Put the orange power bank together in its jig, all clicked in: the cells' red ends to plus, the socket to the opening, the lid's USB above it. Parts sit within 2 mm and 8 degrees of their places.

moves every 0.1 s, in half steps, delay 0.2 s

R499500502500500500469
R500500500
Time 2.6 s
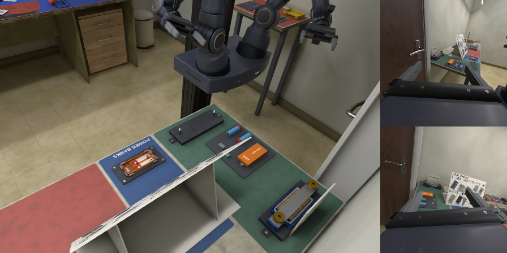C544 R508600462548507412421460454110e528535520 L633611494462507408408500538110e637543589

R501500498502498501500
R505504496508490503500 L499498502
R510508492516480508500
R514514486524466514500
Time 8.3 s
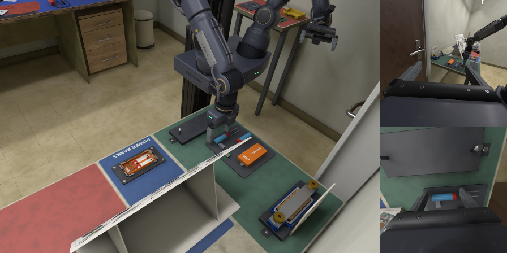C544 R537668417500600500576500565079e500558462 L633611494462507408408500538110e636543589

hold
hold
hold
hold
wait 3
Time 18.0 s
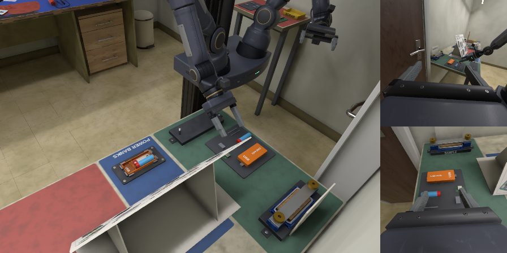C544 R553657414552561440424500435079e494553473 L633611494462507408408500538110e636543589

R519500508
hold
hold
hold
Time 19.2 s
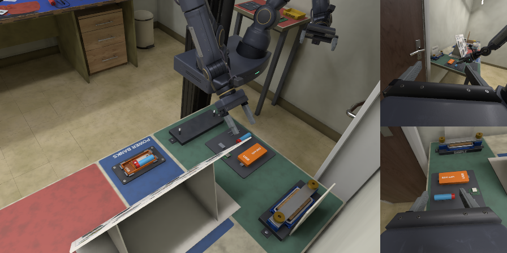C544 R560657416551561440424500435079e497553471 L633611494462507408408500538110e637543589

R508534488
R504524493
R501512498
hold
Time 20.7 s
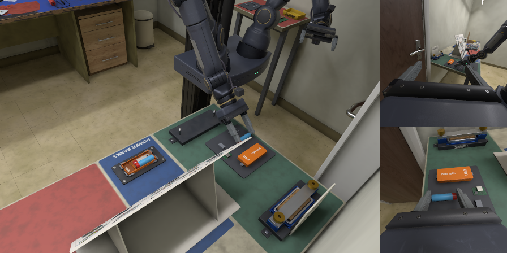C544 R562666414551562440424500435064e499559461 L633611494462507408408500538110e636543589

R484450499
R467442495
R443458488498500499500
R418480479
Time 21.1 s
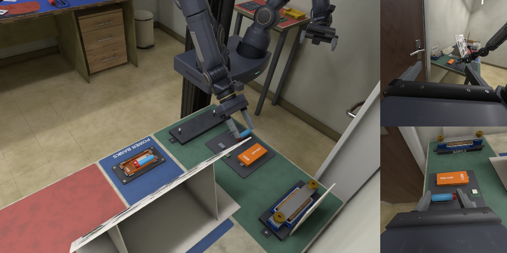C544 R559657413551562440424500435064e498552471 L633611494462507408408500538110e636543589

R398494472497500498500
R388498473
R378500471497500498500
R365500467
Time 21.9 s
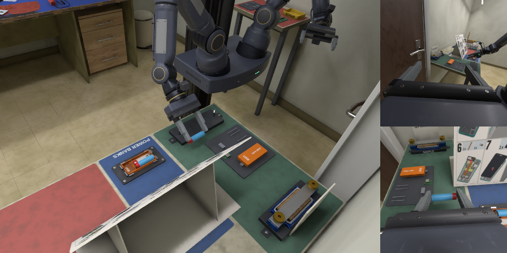C544 R510655400553558438424500435064e484555479 L633611494462507408408500538110e637543589

R361510467
R374508468498500499500
R397506474
R421504481497502501500
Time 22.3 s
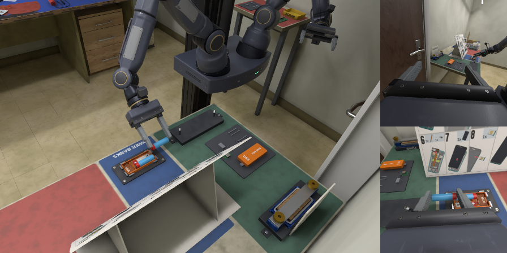C544 R481657393554557438424500435064e475565474 L633611494462507408408500538110e636543589

R456500490497502501500
R479498495
hold
hold
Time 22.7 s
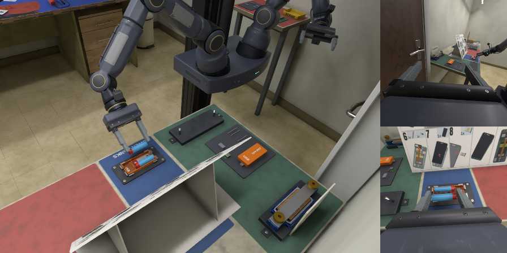C544 R470658389553556437424500435064e471571472 L633611494462507408408500538110e636543589

hold
hold
hold
R503496502
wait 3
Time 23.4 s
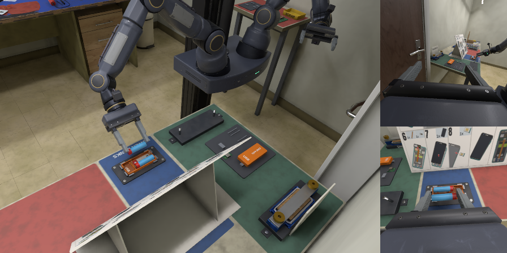C544 R470658389553556437424500435064e471571472 L633611494462507408408500538110e636543589

R506502494
R513504487
R516508487
R512512489
R509516494
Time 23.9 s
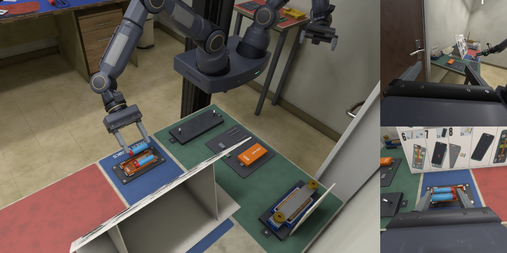C544 R472659387554556437424500435064e471572471 L633611494462507408408500538110e636543589

R504516498
R500516500
R499514502
R501514503
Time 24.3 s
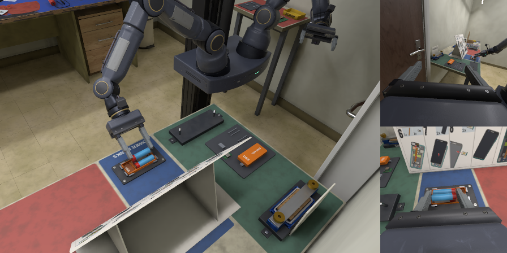C544 R473663386553556437424500435064e470574470 L633611494462507408408500538110e636543589

R501518503500500500500
R501520503
R501520503
R501516503
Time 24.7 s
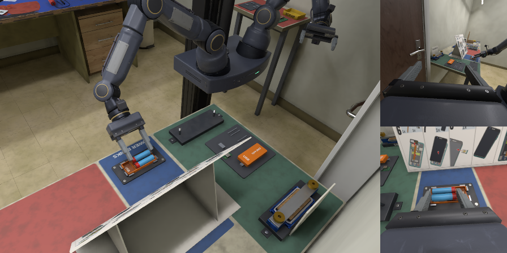C544 R473665386554555436424499435064e469576469 L633611495462507408408500538110e637543589

hold
hold
R501508503
R501502503503500502510
R501500503
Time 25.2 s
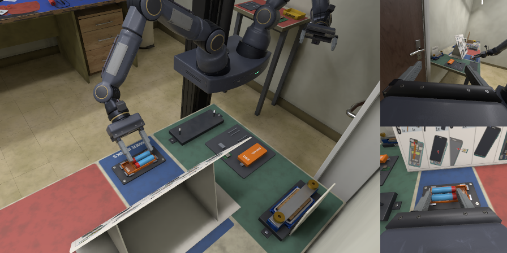C544 R473665386554554436424500435064e469576469 L633611495462507408408500538110e637543589

hold
hold
hold
hold
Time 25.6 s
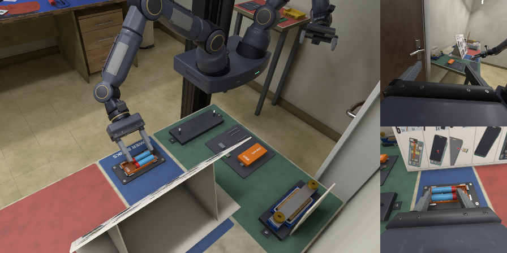C544 R473666386554556437424500435074e469576469 L633611494462507408408500538110e636543589

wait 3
R501486503
R501472503
R507458504505504503500
R519454508509508508460
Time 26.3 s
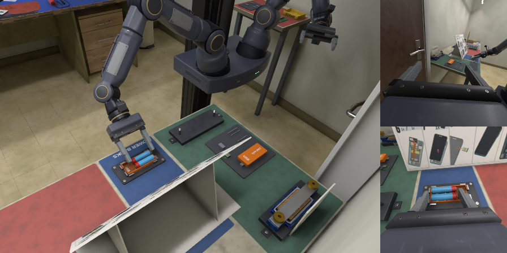C544 R473664386554556437424500435074e470574470 L633611494462507408408500538110e636543589

R542468514519516515460
R565488522530524520460
R594500529536528522500
R613502533536528522460
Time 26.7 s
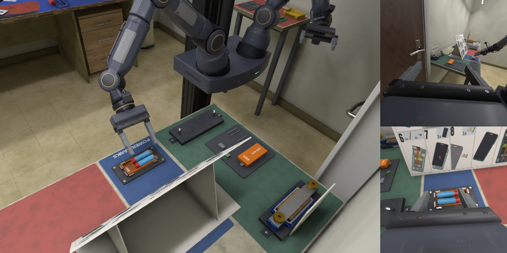C544 R479657388544566439418500442074e482561472 L633611494462507408408500538110e636543589

R624500531526520515471
R627498526514510507500
R632500522502498501500
R627500516491488496500
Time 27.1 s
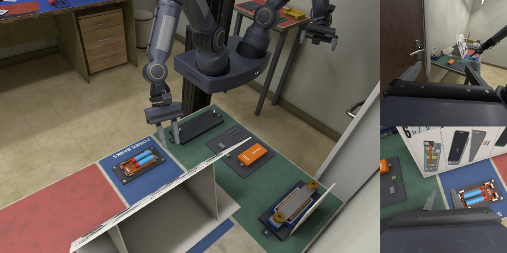C544 R503658394524583449410500457030e498550475 L633611494462507408408500538110e636543589

R601502510487484491500
R573504506485486490500
R558506503487486491500
R548504504488486492500
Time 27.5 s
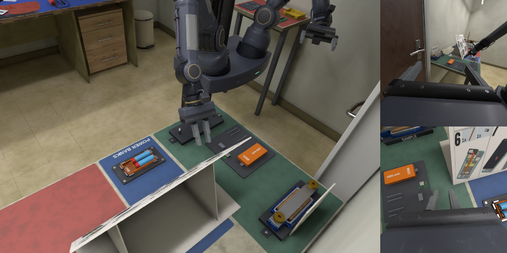C544 R525658397529580447413500451025e497550475 L633611494462507408408500538110e636543589

R547500502487486491500e390578498
R545498501483486489500e389594500
R546494500483486486500e406598497
R536494500488488489500e440572496
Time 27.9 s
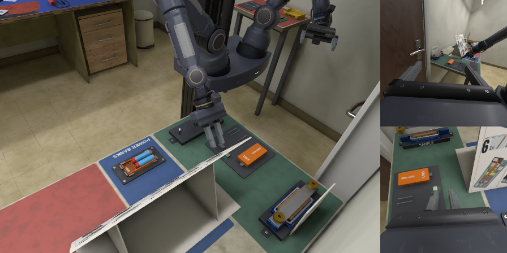C544 R537660397540572443419500442025e474566474 L633611494462507408408500538110e636543589

R521494502492492494500e468542498
R509496501
hold
hold
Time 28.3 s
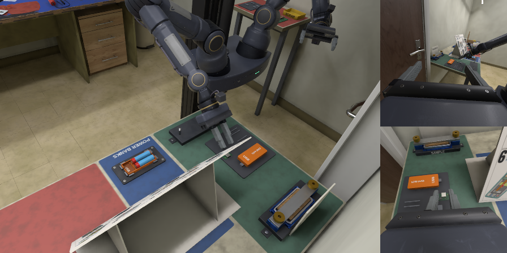C544 R543659397549564441423500436025e466576473 L633611494462507408408500538110e637543589

hold
hold
hold
R499500502
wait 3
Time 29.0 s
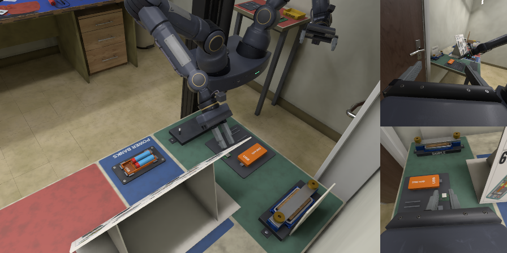C544 R543659397549564441423500436025e466577473 L633611494462507408408500538110e637543589

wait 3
R503512499
R508528496
R510538492
R508536491
R506526494
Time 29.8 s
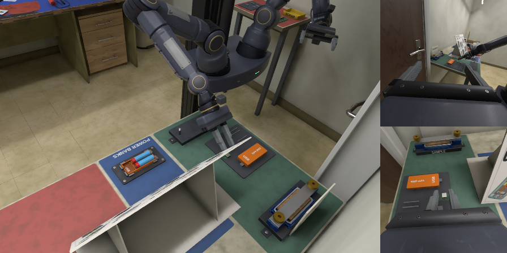C544 R544663396549564441423500436025e463584470 L633611494462507408408500538110e637543589

R501512498
R502502501
hold
hold
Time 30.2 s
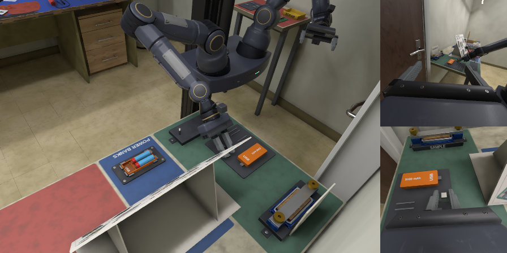C544 R545668395549564441423500436025e462590468 L633611494462507408408500538110e637543589

R499498502500500500482
hold
hold
R501498503
hold
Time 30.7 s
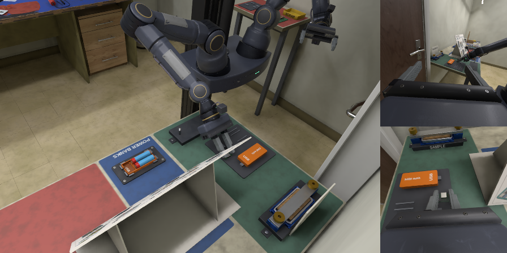C544 R545668394549564441423500436022e462589467 L633611494462507408408500538110e637543589

hold
hold
hold
R499484502
R496470502500504500500
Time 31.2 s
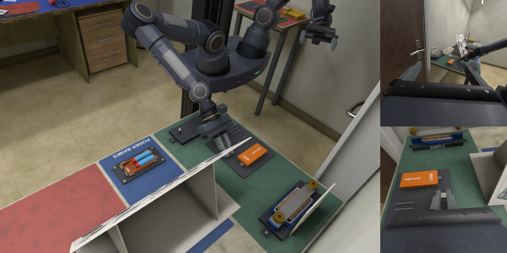C544 R545668395549564441423500436013e462590467 L633611494462507408408500538110e637543589

R484446499500510500500
R464434493500520500500
R432448486500536500500
R404474478500552500500
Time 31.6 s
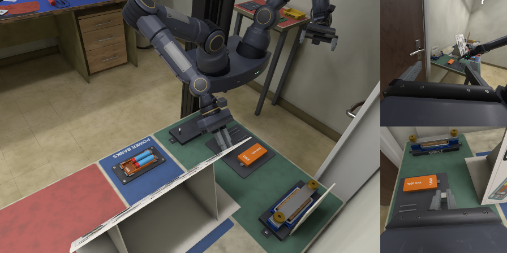C544 R543660394546564439420500440013e464583470 L633611494462507408408500538110e637543589

R379492472498564499500
R366498470498572499500
R359502470500576500500
R356506470499578502500e488528492
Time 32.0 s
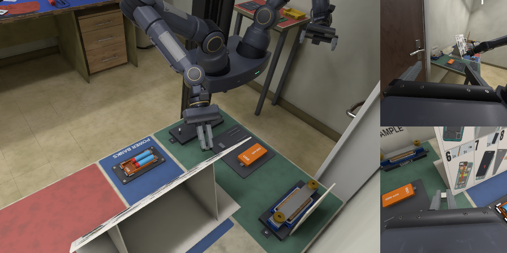C544 R518656388514564425402501482013e459582479 L633611494462507408408500538110e637543589

R358510472499578502500e495532479
R358514472500578500500e502532468
R364516473500576500500e507532461
R373516477502570501500
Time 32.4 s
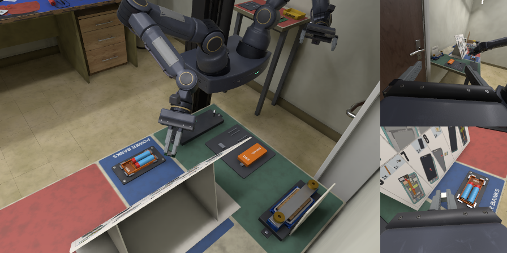C544 R488658381472564429407501538013e458587476 L633611494462507408408500538110e637543589

R397512481501558503500
R422508486499544502500
R457504493500526500500
R479502498500512500500
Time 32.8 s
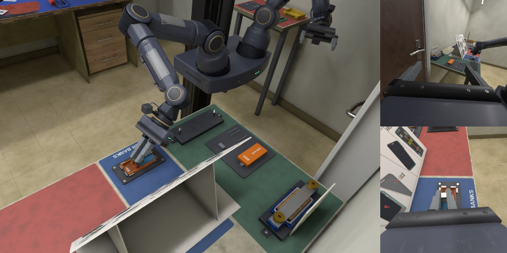C544 R466661377445564447431500573013e460593469 L633611494462507408408500538110e637543589

R494498501
hold
hold
hold
hold
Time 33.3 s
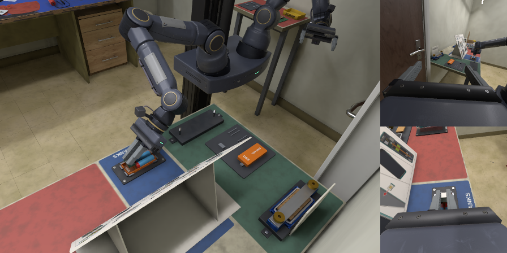C544 R463661376442564450435500576013e460594468 L633611494462507408408500538110e637543589

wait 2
R499504502
R498510499
R497514498
R497514498
R497514501
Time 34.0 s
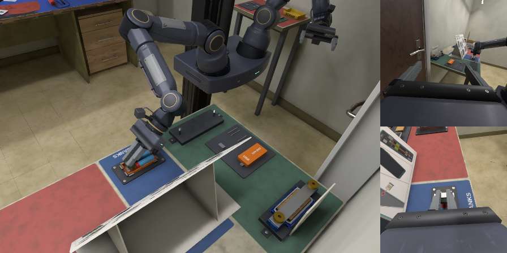C544 R463663376442564450435500576013e460595467 L633611494462507408408500538110e637543589

R499512502
R499510502
R500508500
R501508503
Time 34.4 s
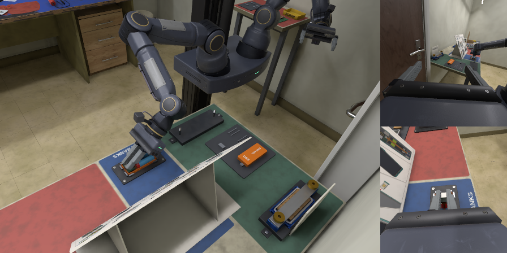C544 R462666375442564450435500576013e460597466 L633611494462507408408500538110e637543589

R501506503
hold
hold
R501508503
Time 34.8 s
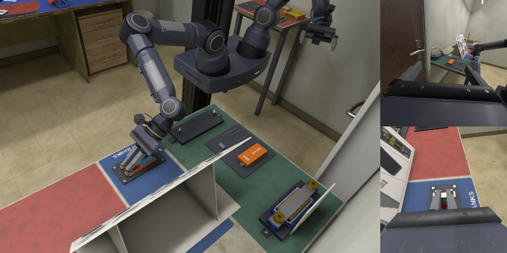C544 R462667375442564450435500576013e460598466 L633611494462507408408500538110e637543589

R501514503
R501520503e498518496
R501524503e497518498
Re497516498
hold
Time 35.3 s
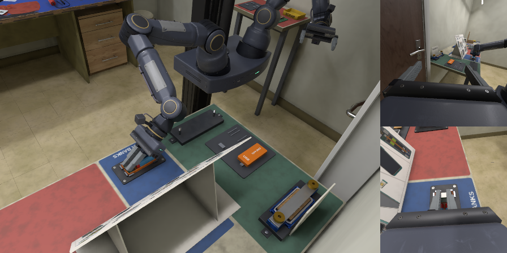C544 R462668375441563449435500576013e460599466 L633611495462507408408500538110e637543589

hold
hold
R501512503
R501504503
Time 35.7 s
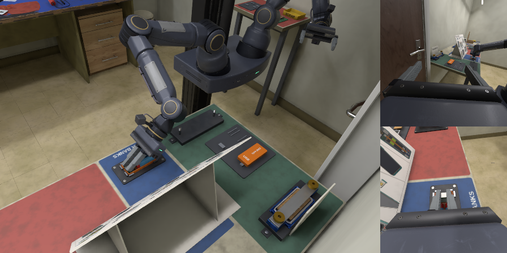C544 R462668375441562449435500576013e460600466 L633611495462507408408500538110e637543589

R501500503
R501498503503500499510
R501498503501500498503
hold
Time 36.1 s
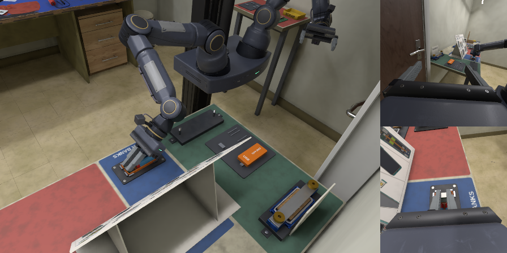C544 R462668375441564450435500576013e460599466 L633611494462507408408500538110e637543589

hold
hold
hold
hold
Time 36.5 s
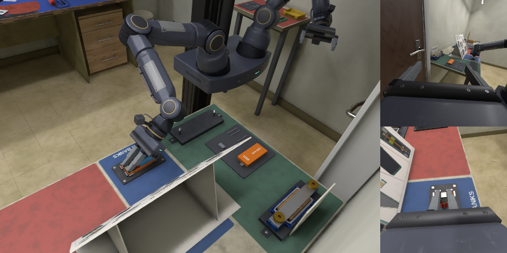C544 R462668375442564450435500576016e460599466 L633611494462507408408500538110e637543589

R501484503
R502470504
R510452509
R523446520499500502540
R548458537499500502540e509466508
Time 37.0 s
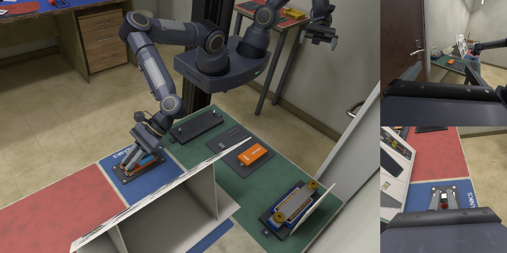C544 R463663376442564450435500576016e460595467 L633611494462507408408500538110e637543589

R574482552499502502540e512480496
R601496561499502502540e518490481
R620498562499500502534e527498463
R632498558499500502500e540508445
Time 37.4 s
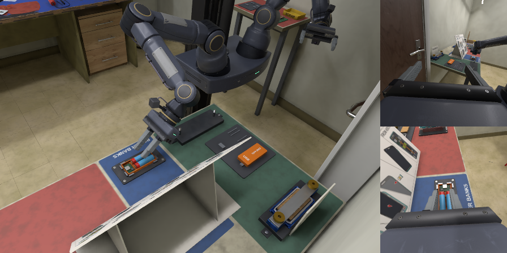C544 R477657385441563450435500576043e463589467 L633611494462507408408500538110e636543589

R640500553499500502500e555518429
R641500542499500502500
R644500534499500502500e601504414
R645500525498500503500e630478418
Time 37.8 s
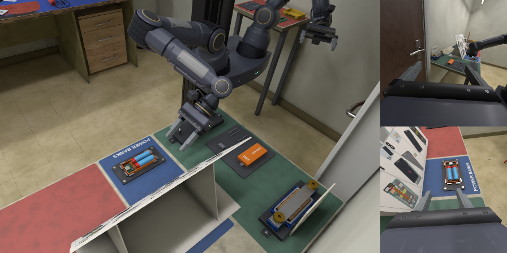C544 R506657396440562449435500576063e473592453 L633611494462507408408500538110e636543589

R648498520e652464431
R647498515499502502500e657464449
R646498509e660470466
R643498502499500502500e659474482
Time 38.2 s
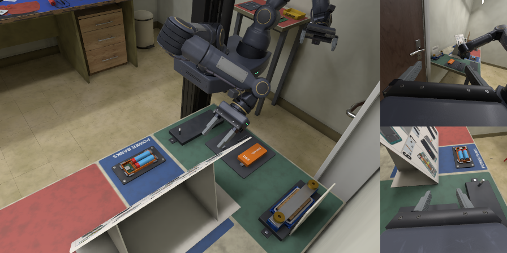C544 R536658400439560448435500576063e503586439 L633611494462507408408500538110e636543589

R634498498e643484495
R609498496e613492504
R577498496e579500505
R544498499498498499500
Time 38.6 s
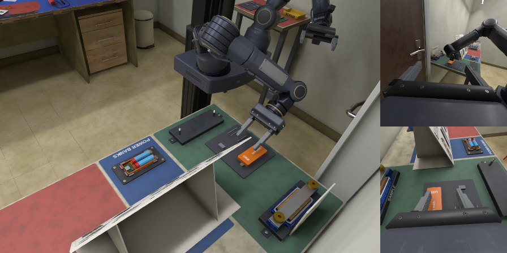C544 R563658400438559448436499577063e533583437 L633611494462507408408500538110e636543589

R520498499
hold
R502498501
hold
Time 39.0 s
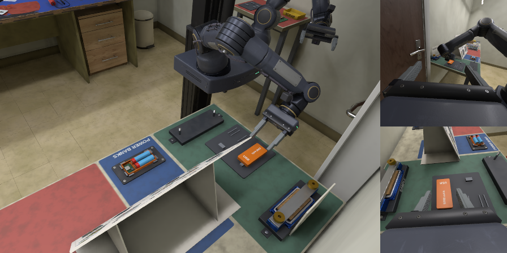C544 R569658399438559448435500576063e539583438 L633611494462507408408500538110e636543589

hold
R490514493
R478528485
R472536481
R473538482
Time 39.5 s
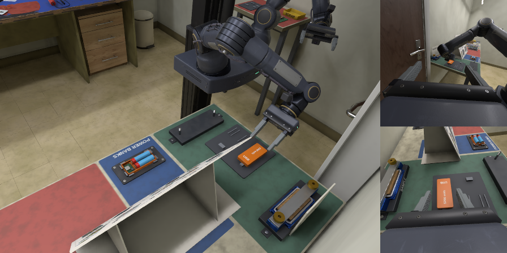C544 R569660398438559448435500576063e538585437 L633611494462507408408500538110e636543589

R482526488
R490512493
R496502499
R499500502
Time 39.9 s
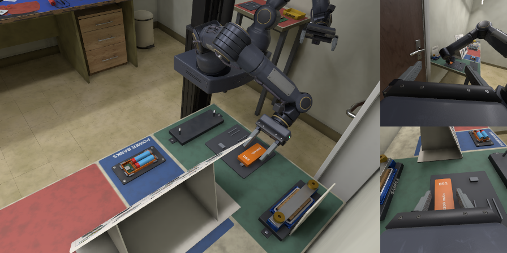C544 R564666395438559448435500576063e536588436 L633611494462507408408500538110e636543589

R499500502500500500473
hold
hold
hold
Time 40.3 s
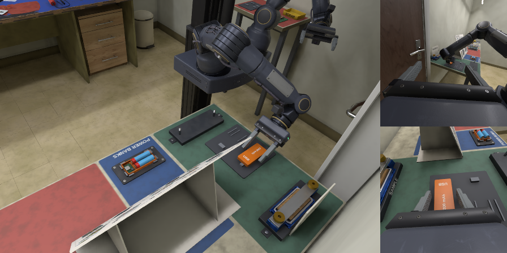C544 R564667395438559448435500576063e536588435 L633611494462507408408500538110e636543589

hold
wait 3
R499484502
R496470502
R482454505
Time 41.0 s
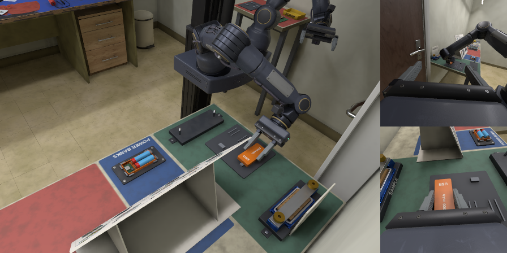C544 R564667395438559448435500576046e536588435 L633611494462507408408500538110e636543589

R462448506
R432460507
R404484510
R377496511e412462527
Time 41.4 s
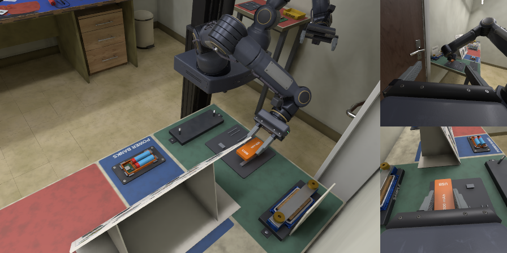C544 R559657395439559447435500576046e528579439 L633611494462507408408500538110e636543589

R366498509e408462537
R357500505e411460546
R360500500e423460550
R360502493e432466551
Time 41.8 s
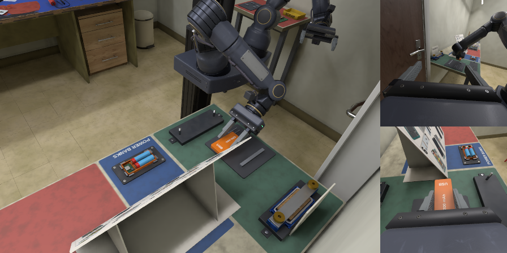C544 R532656397439559447435500576046e510570447 L633611494462507408408500538110e636543589

R360504485
R363506478
R366506470
R370506463
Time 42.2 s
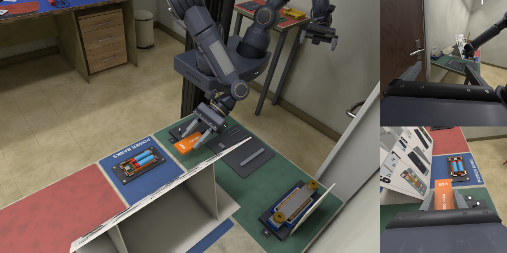C544 R503658394438559448435500576046e497564457 L633611494462507408408500538110e636543589

R381506458
R408504462e471514504
R435504468
R461500479
